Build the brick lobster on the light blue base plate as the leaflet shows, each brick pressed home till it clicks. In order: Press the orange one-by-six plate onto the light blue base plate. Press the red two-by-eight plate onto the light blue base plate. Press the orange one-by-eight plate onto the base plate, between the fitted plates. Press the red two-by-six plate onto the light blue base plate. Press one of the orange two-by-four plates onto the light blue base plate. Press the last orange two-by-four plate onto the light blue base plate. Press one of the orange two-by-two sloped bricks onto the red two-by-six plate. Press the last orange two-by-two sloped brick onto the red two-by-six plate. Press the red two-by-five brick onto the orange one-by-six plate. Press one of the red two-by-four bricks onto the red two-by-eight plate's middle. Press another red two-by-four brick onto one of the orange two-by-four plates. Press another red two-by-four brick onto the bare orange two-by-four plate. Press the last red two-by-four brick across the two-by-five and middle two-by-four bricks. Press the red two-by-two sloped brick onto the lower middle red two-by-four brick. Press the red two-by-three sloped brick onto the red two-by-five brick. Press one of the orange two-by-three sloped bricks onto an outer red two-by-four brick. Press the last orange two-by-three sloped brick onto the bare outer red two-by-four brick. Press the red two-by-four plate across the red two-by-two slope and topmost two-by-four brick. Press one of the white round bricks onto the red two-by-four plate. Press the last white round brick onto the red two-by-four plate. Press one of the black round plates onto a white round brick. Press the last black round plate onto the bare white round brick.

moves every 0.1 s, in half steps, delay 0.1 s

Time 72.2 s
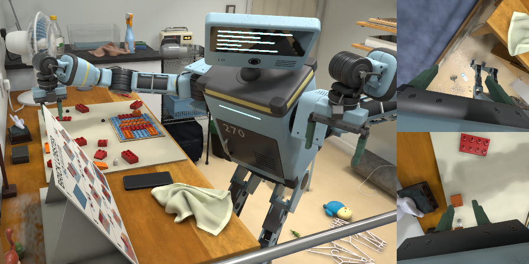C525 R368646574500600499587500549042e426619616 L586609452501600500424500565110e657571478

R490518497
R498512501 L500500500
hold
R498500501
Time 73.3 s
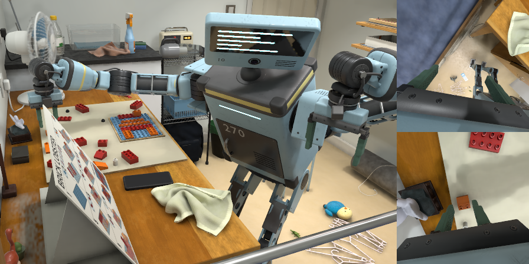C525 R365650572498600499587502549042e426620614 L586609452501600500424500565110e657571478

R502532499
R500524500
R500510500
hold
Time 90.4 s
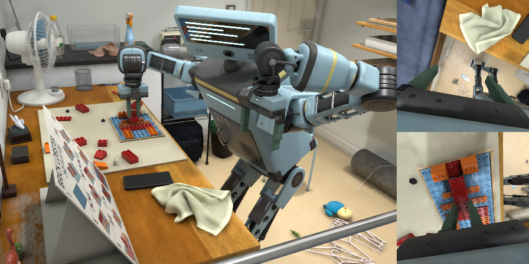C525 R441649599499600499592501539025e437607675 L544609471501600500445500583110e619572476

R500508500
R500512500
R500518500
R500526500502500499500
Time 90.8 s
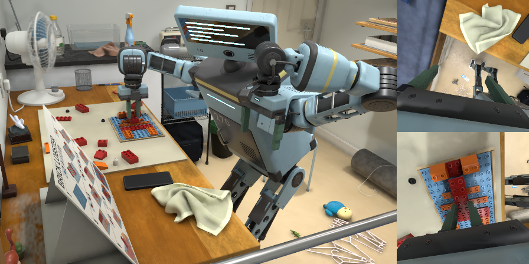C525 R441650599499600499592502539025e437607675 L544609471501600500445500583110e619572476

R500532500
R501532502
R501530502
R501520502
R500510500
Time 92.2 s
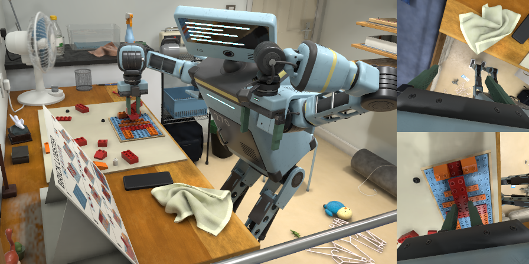C525 R441644599499600499592501539025e436605675 L544609471501600500445500583110e619572476

hold
R498504501
hold
hold
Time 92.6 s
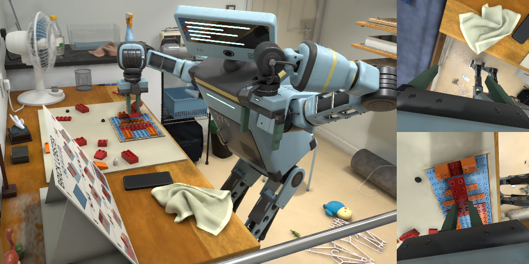C525 R441644599499600500592501539025e436604674 L544609471501600500445500583110e619572476

hold
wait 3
R500504500
R500510500498500501500
R501516502
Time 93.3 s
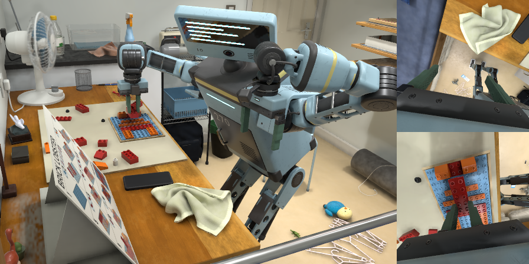C525 R441645599499600499592501539025e437605674 L544609471501600500445500583110e619572476

R501520502
R498518501
R498514501
R498510501
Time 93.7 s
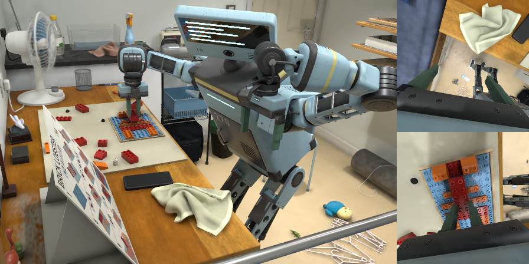C525 R441648599499600499592502539025e437606675 L544609471501600500445500583110e619572476

R500508500
R500508500
R500508500
R501512502
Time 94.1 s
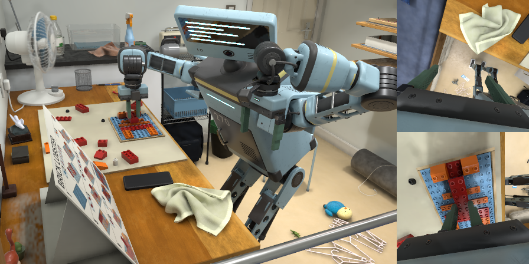C525 R441650599499600499592502539025e437607676 L544609471501600500445500583110e619572476

R500518500
R500524500
R500524500
R501526502
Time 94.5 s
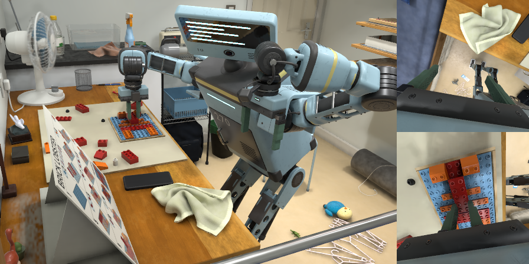C525 R441651599498600499592502539025e437608676 L544609471501600500445500583110e619572476

R501524502
R500514500
R500504500
R500502500
hold
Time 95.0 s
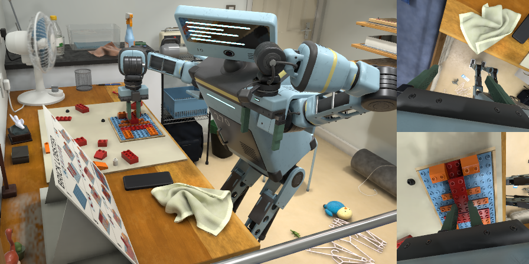C525 R441651599498600499592502539025e437608676 L544610471501600500445500583110e619572476

hold
R500502500500500500510
R500502500500500500508
hold
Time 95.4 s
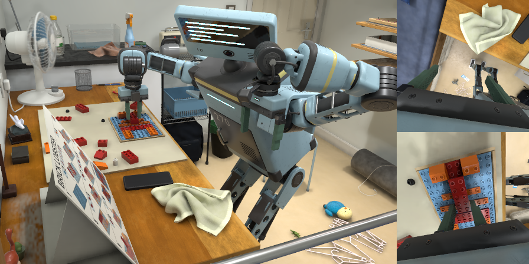C525 R441651599499600499592502539034e437608676 L544609471501600500445500583110e619572476

hold
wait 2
R494478505
R482456509500496500500
R456456522500492500500
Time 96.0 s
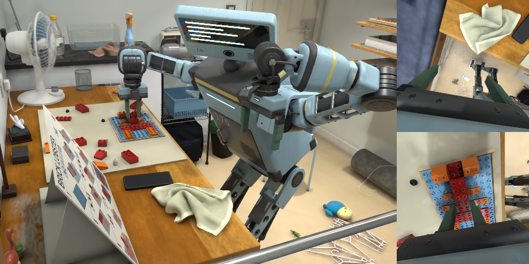C525 R440648600498600499592502539033e437608676 L544609471501600500445500583110e619572476

R430470537502488499500e515496529
R415482547502484499500e515502529
R410488550500484500500e515506529
R409494549500484500500
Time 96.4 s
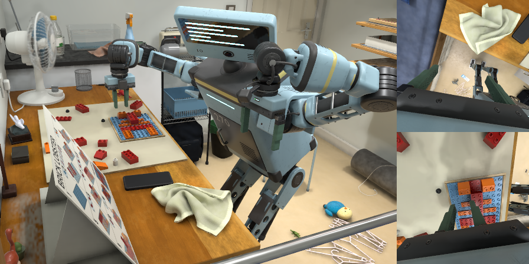C525 R425642608499600499588501548033e439607681 L544609471501600500445500583110e619572476

R409498549500482500500
R409500549501482502500
R409502549501484502500
R409506549501484502500
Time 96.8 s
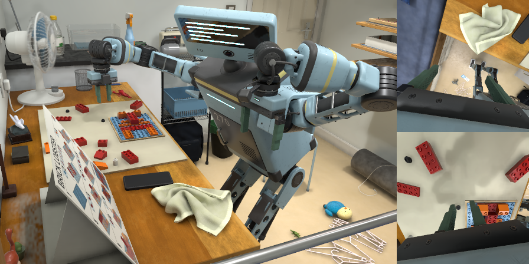C525 R405641619499600499581501559033e441608684 L544609471501600500445500583110e619572476

R409510549501484502500
R413514545500484500500
R422518541500484500500e491498482
R439520530500488503500e490498485
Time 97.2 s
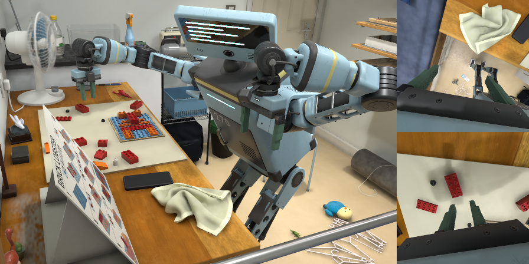C525 R386644630500600499574501568033e440609682 L544609471501600500445500583110e619572476

R459522519500492503500e494500489
R479524509
R494522502
R500514500501500502500
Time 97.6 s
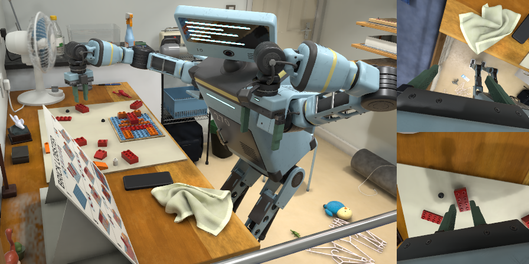C525 R378648634500600499570501571033e438609680 L544609471501600500445500583110e619572476

hold
hold
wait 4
R499508498
R499516498
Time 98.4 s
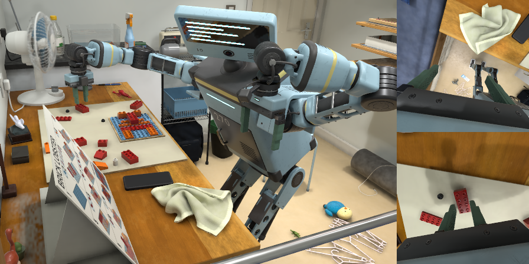C525 R378649634499600499570501571033e439610680 L544609471501600500445500583110e619572476

R500520500
R500516500
R500512500
hold
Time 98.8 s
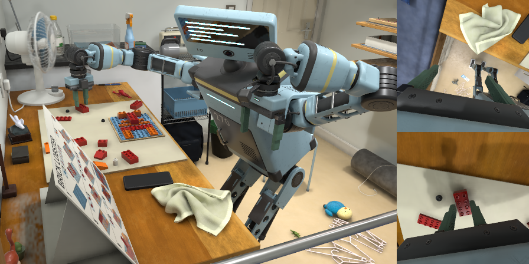C525 R378653634499600499570501571033e439611680 L544609471501600500445500583110e619572476

hold
R500500500500502500467
hold
R500502500500500500500
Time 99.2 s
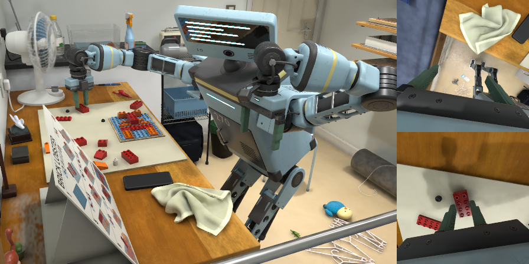C525 R378654633499600499570501571029e439611680 L544609471501600500445500583110e619572476

hold
hold
hold
R508478497
R519458488500502500500
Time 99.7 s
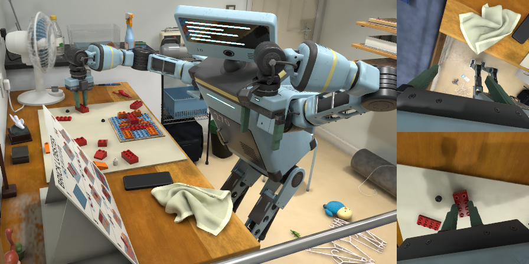C525 R378654633499600499570501571025e439611680 L544609471501600500445500583110e619572476

R541452471500508500500
R562458456500512500500
R577468449500512500500
R582476446500514500500
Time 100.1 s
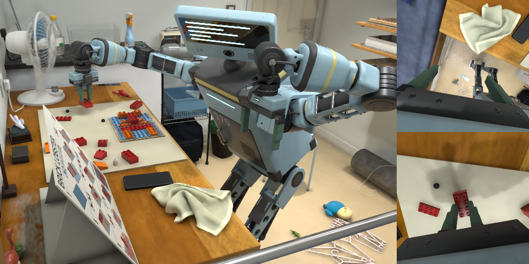C525 R387645628498600499574502567025e439609681 L544609471501600500445500583110e619572476

R585482443499514498500e502488499
R585486440499514498500
R585490440499514498500
R584492442500514500500
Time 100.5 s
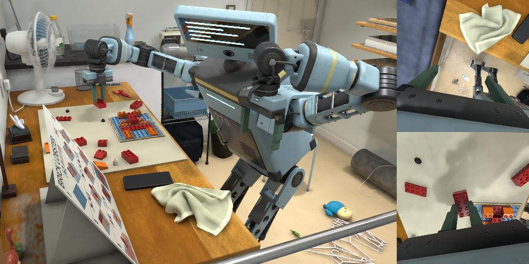C525 R405640616498600499581502559025e440607682 L544609471501600500445500583110e619572476

R585494443499514498500
R587496442499514498500e488486471
R587500442500514497500e486480463
R584500442502514499500
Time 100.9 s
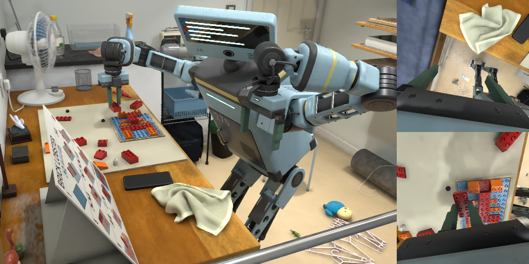C525 R423639603498600499586502550025e437605677 L544609471501600500445500583110e619572476

R579502445500514500500
R573504450499512498500
R556510464499510498500
R537514476
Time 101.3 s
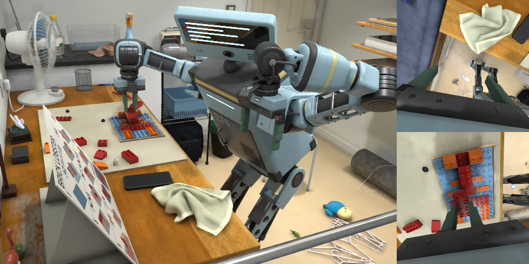C525 R441640591499600500591501542025e434602666 L544609471501600500445500583110e619572476

R519520488500504500500
R505520496
R500512500
hold
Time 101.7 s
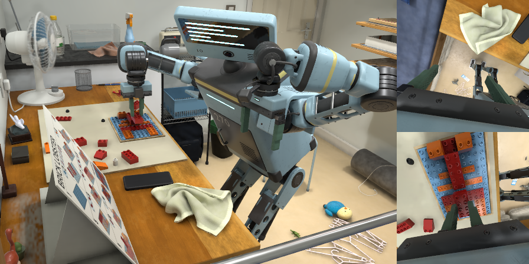C525 R446644588499600500592501538025e433602663 L544609471501600500445500583110e619572476

hold
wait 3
R500506500
R500510500499500498500
R500514500
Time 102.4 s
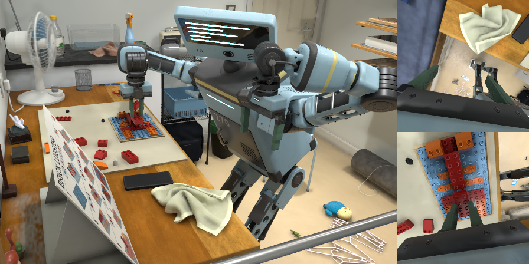C525 R446644588499600500592501538025e432603663 L544609471501600500445500583110e619572476

R500516500
R500516500
R498514501
R500512503e502496506
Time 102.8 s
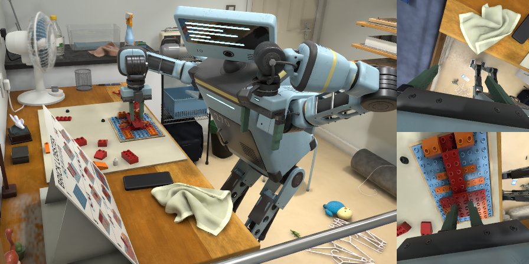C525 R446648588500600499592501539025e432605663 L544609471501600500445500583110e619572476

R500508503e502494503
R500506500e500502500
R500510500
R500512500
